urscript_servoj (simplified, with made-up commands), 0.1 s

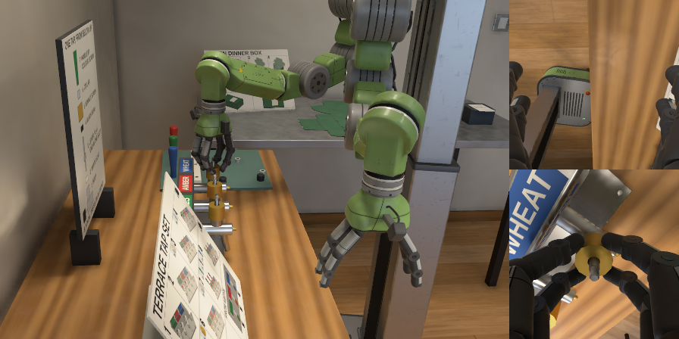R joints -39 -5 67 44 130 135 -60, 436 87 143, 0 0 -100, -66 -75 0, 15, tips 19 -16 147, 18 15 146, -18 16 147, -18 -16 147. L joints 85 -19 78 57 114 155 -143, 115 596 188, 0 0 -100, 99 13 0, 126, tips 18 74 147, 18 -74 147, -18 -74 147, -18 74 147. Torso joints 772. Base. Camera 278 1280 648, 4 -92 -39, -100 -6 4
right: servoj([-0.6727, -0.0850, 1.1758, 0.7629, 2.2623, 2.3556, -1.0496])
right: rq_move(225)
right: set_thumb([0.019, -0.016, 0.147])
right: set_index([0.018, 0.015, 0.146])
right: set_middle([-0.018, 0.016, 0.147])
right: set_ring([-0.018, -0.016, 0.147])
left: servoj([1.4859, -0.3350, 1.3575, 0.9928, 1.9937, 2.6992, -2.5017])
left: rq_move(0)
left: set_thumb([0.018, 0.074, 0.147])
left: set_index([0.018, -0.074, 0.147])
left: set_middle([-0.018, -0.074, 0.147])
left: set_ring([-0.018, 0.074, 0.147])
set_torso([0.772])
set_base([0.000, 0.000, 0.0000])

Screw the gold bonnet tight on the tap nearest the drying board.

right: servoj([-0.6722, -0.0559, 1.0937, 0.8452, 2.2229, 2.4128, -0.6189])
right: rq_move(255)
right: set_thumb([0.019, 0.012, 0.131])
right: set_index([0.018, -0.022, 0.123])
right: set_middle([-0.018, -0.022, 0.122])
right: set_ring([-0.018, 0.023, 0.122])
set_base([0.000, 0.000, 0.0001])
